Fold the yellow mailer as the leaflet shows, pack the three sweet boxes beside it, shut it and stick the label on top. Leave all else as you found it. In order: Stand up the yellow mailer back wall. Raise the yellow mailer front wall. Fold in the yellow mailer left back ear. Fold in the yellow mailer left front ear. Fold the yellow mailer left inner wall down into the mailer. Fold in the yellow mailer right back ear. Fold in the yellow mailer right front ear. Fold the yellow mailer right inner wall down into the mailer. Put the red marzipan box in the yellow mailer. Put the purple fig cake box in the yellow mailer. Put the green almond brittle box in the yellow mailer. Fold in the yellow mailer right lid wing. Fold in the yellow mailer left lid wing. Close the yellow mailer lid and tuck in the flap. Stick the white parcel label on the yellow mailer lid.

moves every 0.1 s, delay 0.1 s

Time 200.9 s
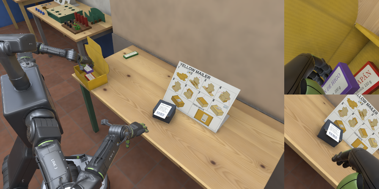C544 R487713391505600508558491581096t515488623i521606624m504606625r488607621l473603603e443660297 L392729558477593529422500438050t514488624i520422625m504424626r488425622l473415610e310663530

L503527500
L501525499
L499518499
L500511499
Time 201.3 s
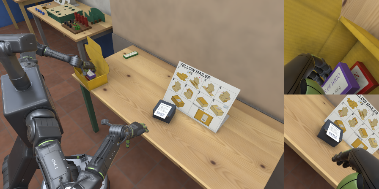C544 R488713391505600508558491581096t515488623i521606624m504606625r488607621l473603603e443660297 L393742559476593529422499438050t514488624i520422625m504424626r488425622l473415610e316666532

L500506499
L500503499
hold
hold
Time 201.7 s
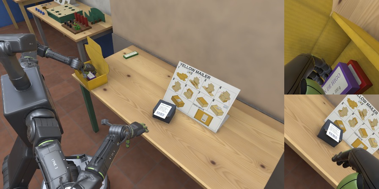C544 R488713391505600508558491581096t515488623i521606624m504606625r488607621l473603603e443660297 L393745559476593529422500438050t514488624i520422625m504424626r488425622l473415610e316667533

hold
L499501500
L499503500t499484498m501512496r500502500
L500502499t500495500i500501500m500504499r500501500
L500501499t500501500i500499500m500499500r500499500l500499500
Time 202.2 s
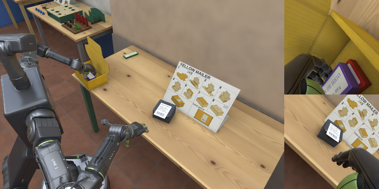C544 R488713391505600508558491581096t515488623i521606624m504606625r488607621l473603603e443660297 L393746559476593530422500438050t514488624i520422625m504424626r488425622l473415610e317667533

Lt500503500i500496500m500497500r500496500l500497500
Lt500504500i500494500m500495500r500494500l500495499
Lt500509499i500490500m500486499r500488500l500493498
Lt501505500i501493500m500489499r500489500l500497499
